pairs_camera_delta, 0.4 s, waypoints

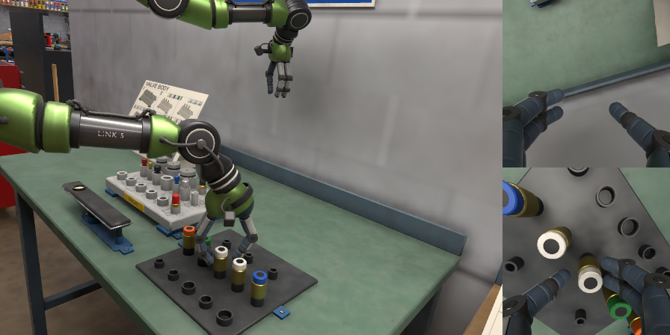R -55 169 713, -13 94 31, -98 -7 -18, 36, tips 0 -27 146, 12 26 147, -12 26 146. L 76 -239 1132, -8 95 31, -39 -32 86, 53, tips 0 36 146, 12 -34 147, -12 -34 147. Base. Camera 440, 9 -94 -32

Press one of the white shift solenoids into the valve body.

R: position x=+0 y=+1 z=+0 rotation rx=+0.0 ry=+0.0 rz=-0.1 grip=-10 thumb thumb_x=+0 thumb_y=+5 thumb_z=+0 index index_x=+0 index_y=-6 index_z=+0 middle middle_x=+0 middle_y=-4 middle_z=+0 | L: position x=+0 y=+0 z=+0 rotation rx=+0.0 ry=+0.1 rz=+0.0 grip=+1 thumb thumb_x=+0 thumb_y=+1 thumb_z=+0 index index_x=+0 index_y=+0 index_z=+0 middle middle_x=+0 middle_y=-1 middle_z=+0 | base forward=+0 left=+0 turn_left=+0.0
